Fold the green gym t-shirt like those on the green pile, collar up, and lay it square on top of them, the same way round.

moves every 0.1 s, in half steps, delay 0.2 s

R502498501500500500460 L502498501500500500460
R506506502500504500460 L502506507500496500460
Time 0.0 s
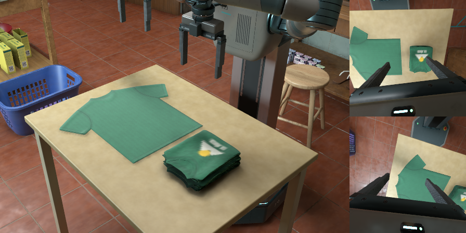C535 R462664644500600500576500435126e431612721 L523662549500600500576500435128e607608538

R513518503500512500460 L502520514500490500460
R520532503500520500460 L501534521500484500460
R528540504500526500464 L500542526500478500460
R530546503500530500500 L501548528500474500486
R533550503500532500500 L500554530500472500500
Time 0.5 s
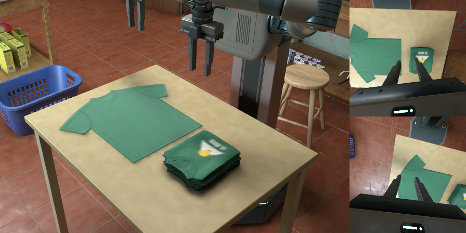C535 R465669644500600500570500428035e431613720 L523667551500600500580500441037e606609537

R532556504500536500500e496506489 L501558531500470500500
R533558503500538500500e497506485 L500560533502468501500
R535560504500540500500e497506485 L500562536502466501500e490512497
R535562504500542500500e496506482 L500566536500464500500
R535564504498544499500 L500566536500462500500
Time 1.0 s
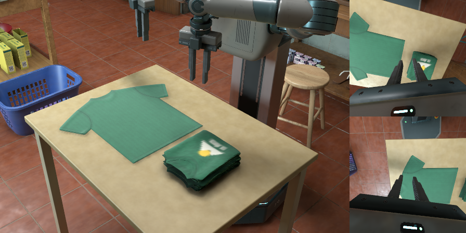C535 R471680644500600500549500413035e430614718 L522679558500600500592500460034e605612536

R532566504498546499500 L500568533500462500500
R532566504498546499500 L500568533500460503500
R532566504500546500500 L500568530499460502500
R530566503500548500500 L500568530500460500500
R529564502500548500500e495514464 L501566528500460500500
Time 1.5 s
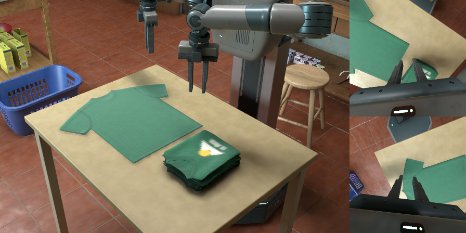C535 R477694645500600500518500402035e429617714 L522694564500600500599500487034e601615536

R526564502500550500500e493512470 L500566526502460501500
R523562503500548500500 L502564524502458501500e478518499
R522560504500548500500 L501562521500458500500
R520558503498548499500 L500560520500460500500
R518556503497546500500 L501558518499460502500
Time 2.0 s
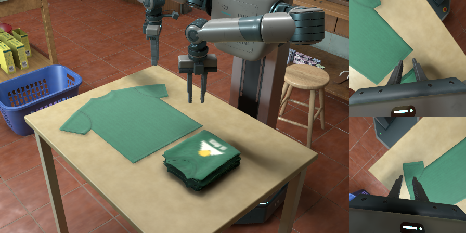C535 R483709645500600501480501402035e428619706 L522709570500600500598500519034e596618535

R516554502500546500500 L501554516499462502500
R513550503500544500500 L501550511499462502500
R512546501500542500500 L501548511502464501500
R509544502500540500500e494524478 L503546510502466501500
R507542500499538502500 L501542508502468501500
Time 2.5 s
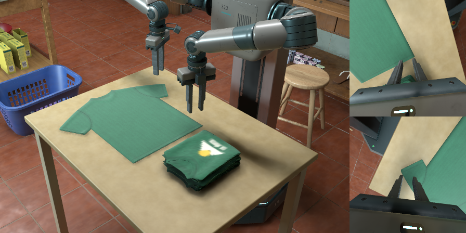C535 R485720646500600500450500413035e426626701 L521720572500600500589500545034e592623535

R507538500499536502500 L501538506500470500500
R506534502499532502500 L502536504500472500500
R504530501500530500500 L500530503500476500500e487512500
R503526502500526500500 L502526501500478500500
R503518500498520499500 L502518501500484500500
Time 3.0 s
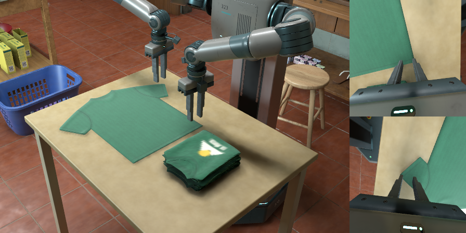C535 R486728646500600500431500428035e426630697 L521728573500600500578500562034e589627534

R502510501 L502510501499490502500
hold
hold
L503498500500500500500
L503498500
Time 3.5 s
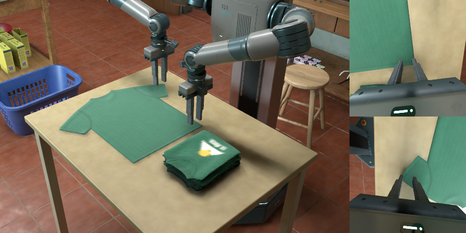C535 R486730646500600500426500433035e425633697 L521730573500600500574500567034e588628534

hold
hold
hold
R504498501 L503498502
R504496501
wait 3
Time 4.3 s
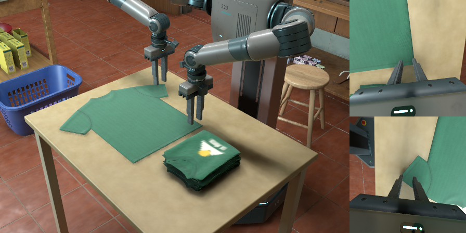C535 R486730646500600500426500433035e425633697 L522730573500600500574500567034e588628534

R502500501
R500504500 L503502500
R500510500502500501500 L504508498
R497516500 L505514496
R497520500 L506518495
R497520500 L505518494
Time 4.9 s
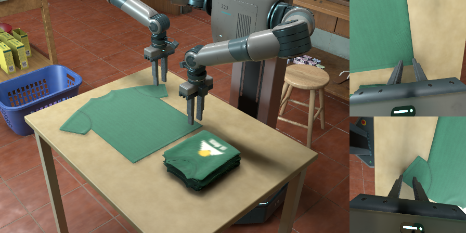C535 R486732646500600500426500433035e425634696 L522732573500600500574500567034e588628534

R498516499e499508494 L504516495
R500510500 L502510497
R500504500 L503506500
hold
hold
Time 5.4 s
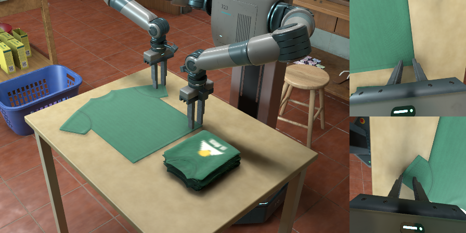C535 R485735646500600501426500433035e425635695 L522734572500600500574500567034e589631533

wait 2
R502500501 L502500501
R502502501 L502502501
R502504501 L502504501
R503506500 L503506500
R503506500 L503506500
R503506500 L503506500
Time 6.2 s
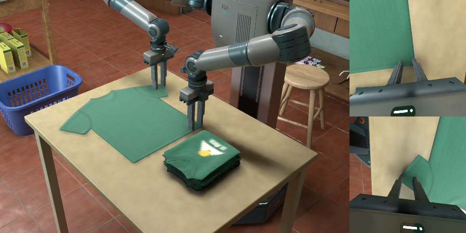C535 R485736645500600500426500433035e425636695 L522735572500600500574500567034e588631533

R502504501 L502506501
hold
hold
hold
hold
R500504500
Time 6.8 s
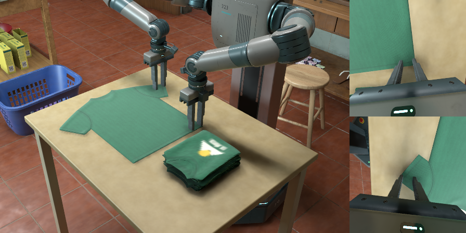C535 R485736646500600500426500433035e425636695 L522736572500600500574500567034e588632533

R500504497500500500495 L500504497500500500495
R498504496 L498504496
R496502495500500500490 L498504496501500498495
L496504495
R495504496499500502496 L496504495500500500495
R494504495 L496504495
R494502495499500502495 L496502495500498500495
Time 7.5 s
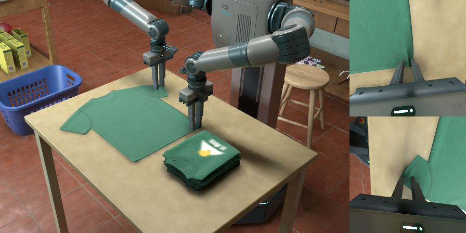C535 R485736645500600500426500433020e425636695 L522736572500600500574500567019e588632533

L495504494
R494502495500502500495 L495504494500500500495
R494504495 L495504494
R494504495500500500497 L496504495499500502497
R495504494 L495504494
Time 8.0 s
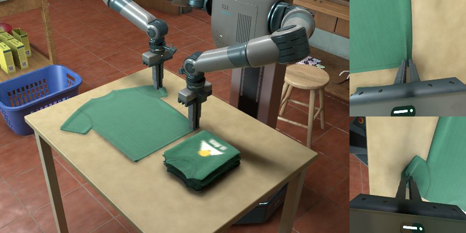C535 R484736644500600500426500433010e425637696 L521736571500600500574500567010e588632533

R496502495500500503495
R495504496 L496504495
L498504496500500500495
R498502499500500500500
R498504499
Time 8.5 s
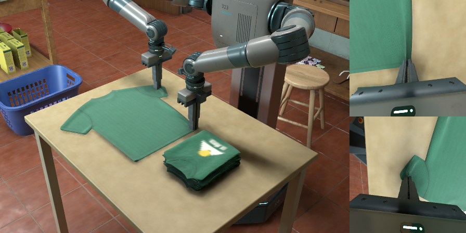C535 R483736643500600501426500433002e425636695 L520736570500600500574500567002e587632533

hold
hold
hold
R498492499499500502500 L497500498499500502500
R497480498497500500500 L497496498
R495468496 L497492498
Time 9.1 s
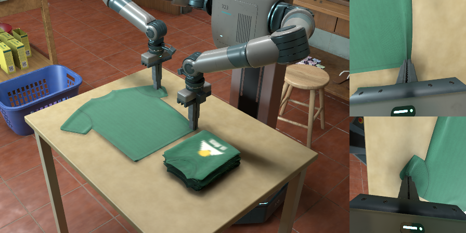C535 R483736643500600501426500433002e425636695 L520736570500600500574499567002e587632533

R495458496 L500488497
R493452492501500498500 L500484497501500498500
R490448490506500495500 L498482496504500495500
R482448484509500492500 L496482495507500490500
R477448477511500489500e505472509 L494482495511500489500
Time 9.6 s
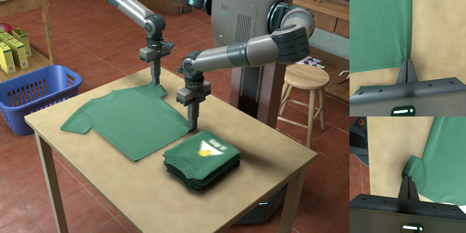C535 R481727642501600501426502433002e425632699 L519733569502600501574498567002e588631533

R472448474513500487500e505478504 L493482492513500487500
R466448469514500485500e505480496 L492482491514500485500
R461450462515500484500e503490490 L489482489514500485500
R455454457515500484500e503492482 L486482489514500485500
R448458453515500484500 L484484488515500484500
